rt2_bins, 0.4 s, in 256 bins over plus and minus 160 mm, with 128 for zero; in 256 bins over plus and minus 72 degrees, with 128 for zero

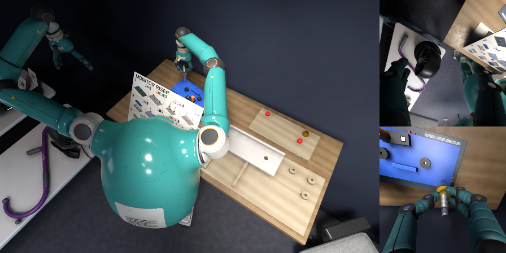R 604 -35 980, 0 0 -100, 36 93 0, 9, tips 0 -13 144, 12 13 145, -12 13 145. L 331 410 1217, -1 -1 -100, 0 -100 1, 126, tips 0 75 145, 12 -74 147, -12 -74 147. Base. Camera -335 -225 1876, 53 10 -84, 14 -99 -3

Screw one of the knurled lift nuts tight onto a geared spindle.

0 128 128 133 128 128 128 255 128 122 130 128 132 129 128 131 129 128 128 128 128 128 128 0 128 128 128 128 128 128 128 128 128 128 128 128
